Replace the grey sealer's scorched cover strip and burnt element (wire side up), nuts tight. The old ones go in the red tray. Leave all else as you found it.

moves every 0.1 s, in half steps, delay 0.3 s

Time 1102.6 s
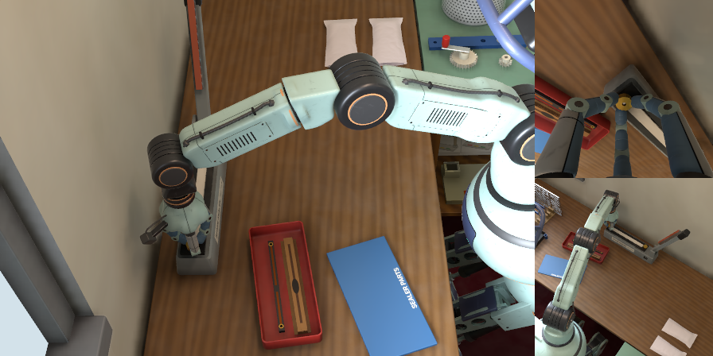C551 R441807465500600500471500596018t500484646i510516645m484500644e523727484

R497500504500496500500t500503499i496496498m500503501
R497500504500492500500t500499500i500501500m497503502
R499500503500488500500t500497500i502502500m495504502
R499500503501478502500t500496500i504503500m494505502
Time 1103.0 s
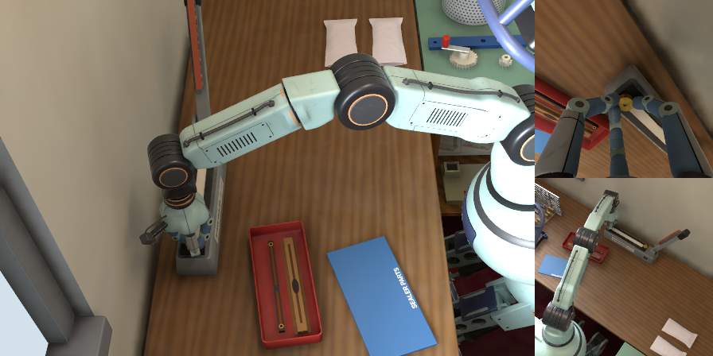C551 R441807464500600500472500596017t500485645i510516645m488491640e524727484

R498502501501446502500
R500500500500414500500i502501500m497503501
R500500500502402499500m499503500
R500500500502408499500t500499500i501499500m499504501
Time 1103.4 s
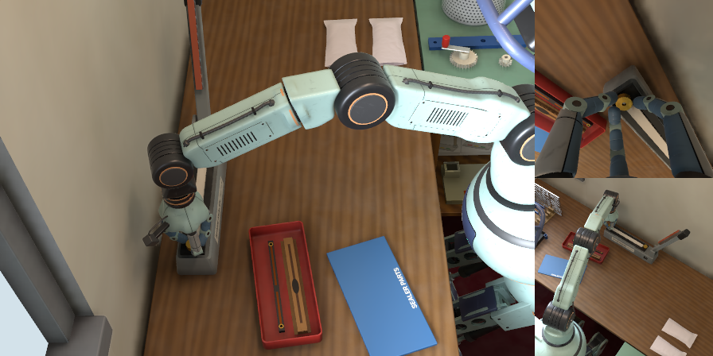C551 R440807465500600500457500590024t500481646i512518646m483494642e524726484

R500500500500442500500t500498500i504496501m499509503
Rm499509503
R500500500i503497500
R500502500500500500500i502498500m500504501
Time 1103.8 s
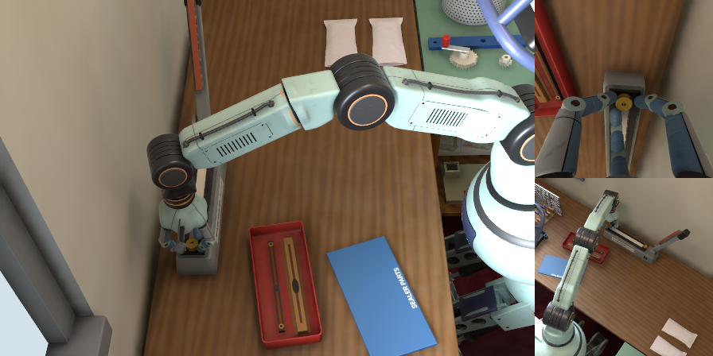C551 R440807465500600500410500544026t500479646i514519646m481498642e523727484

Rt500499500i502498500m500504501
R500500500t500504501i499495501m504504502
R500498500500504500500
R497500499500508500500i497496500m504500500
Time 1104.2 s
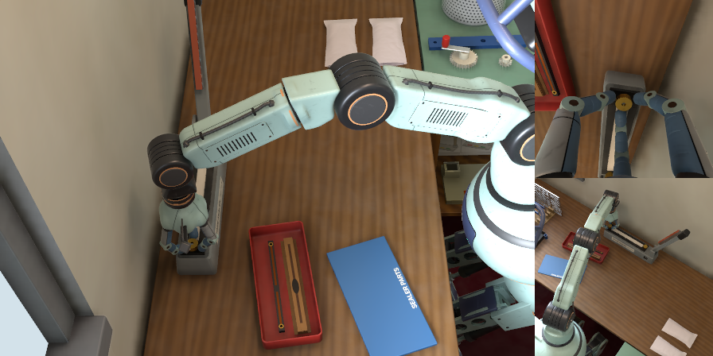C551 R440807465500600500408500540028t500478646i518514646m480506645e524727484

R497500499500510500500t500506500i495496500m505498500
R500500500500510500500t500501500i495497500m501500500
R500500500500508500500t500501499i495497500
R500502500500514500500t500507496i494496496m507496496
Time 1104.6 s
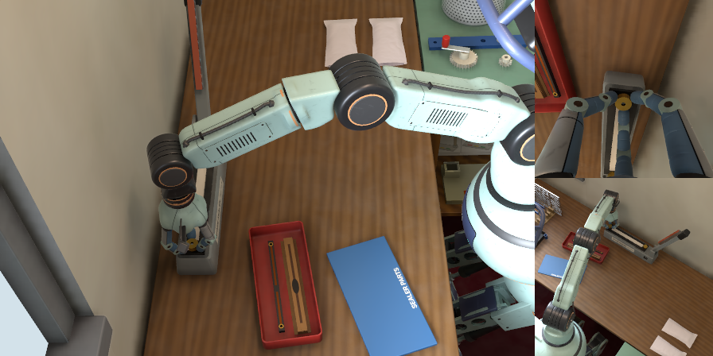C551 R440807465500600500410500544022t500481647i516510647m483509647e523727484

R500502500500548500500t500512495i489493493m513492493
R500500500500584500500t500513495i488493492m514491492
R500500500500598500500t500512495i487495493m512491493
R498500501500594500500i484497492m510488493
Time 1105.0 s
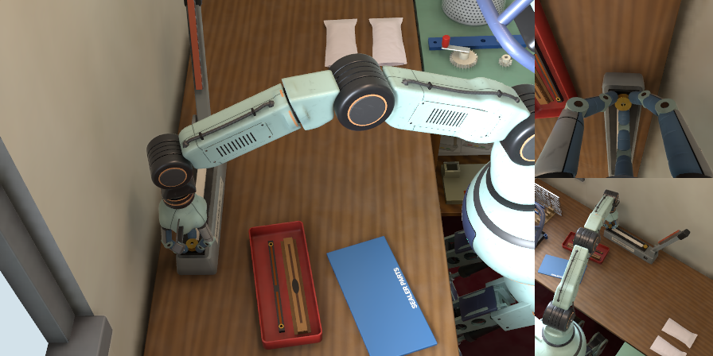C551 R440807465500600500416500555019t500482647i515508647m484509647e523727484

R500498500500558500500i484500493m508485493
R501498502500520500500t500512494i482501493m508481492
R501498502500504500500t500514493i480501491m509479491
Rt500515493i479499491m510477490
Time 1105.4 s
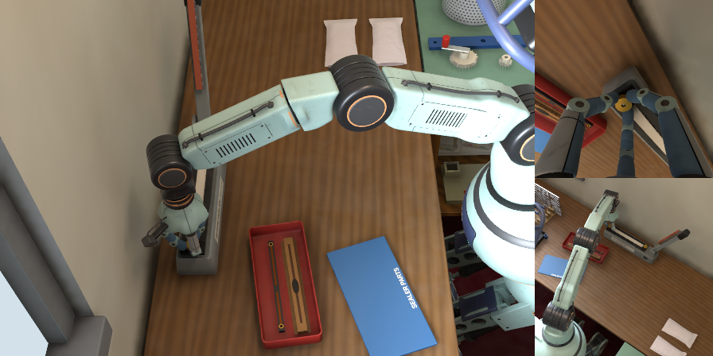C551 R440807465500600500468500595018t500483647i516503646m489514646e523727484

Rt500512495i486496494m510485493
Rt500504498i495499498m503494498
R500496500t500499500i501500500m499501500
R500494500t500497500i503502500m497502500
R500492500t500495500i504503500m495503500
R500482500t500484499i514511500m483506500
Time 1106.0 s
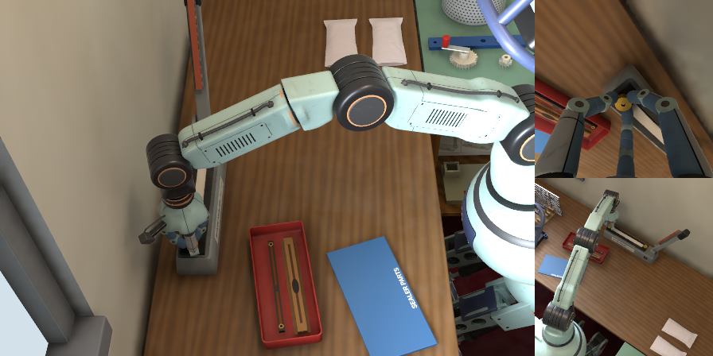C551 R440807465500600500472500596019t500482647i515505646m489514646e523727484

R504470498500498500500t500484499i514511500m483504500
R513460498500490500500t500489499i511509500m487502500
R527456500500482500500m494500500
R540452500500472500500i501502500
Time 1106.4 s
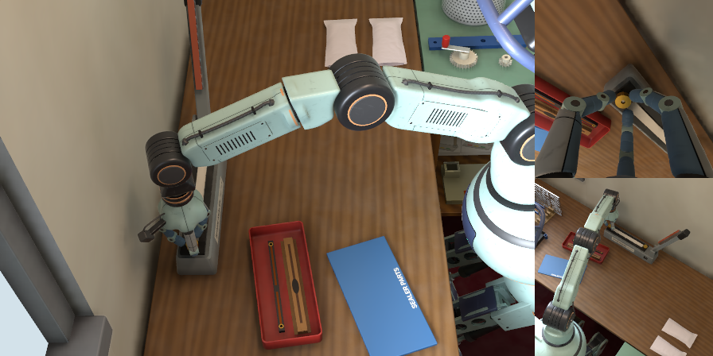C551 R440805465500600500472500596031t500475647i520508646m483517646e523727484

R548452498500466500500m499499500
R551452499500464500500
R553452498499464498500
R553452498499466498500
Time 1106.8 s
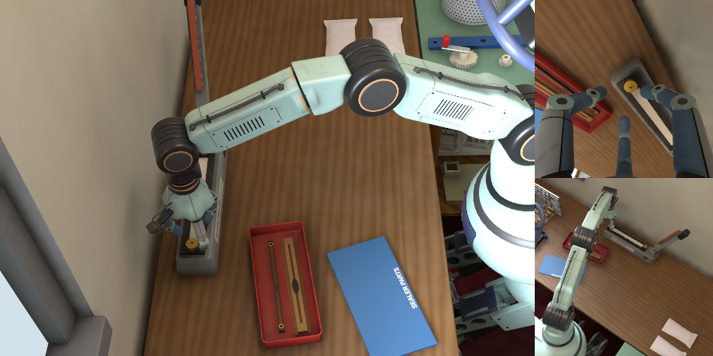C551 R446795464500600500459500591055t500464646i531517646m470518646e529718485

R548454498500466500500
R547456499502468499500
R539464498501472497500
R523478497499484498500
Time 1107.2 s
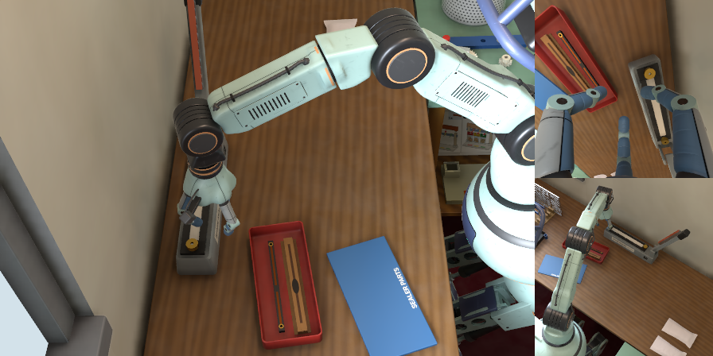C551 R457785464500600500436500577055t500464646i531518646m470518646e540704487

R506494499500496500500
hold
hold
hold
